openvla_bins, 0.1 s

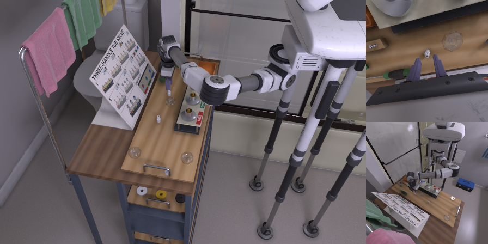R -65 -175 1586, -1 69 72, -19 71 -68, 31. Camera 1096, 2 -69 -72

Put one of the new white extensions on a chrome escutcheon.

128 129 129 128 128 128 71
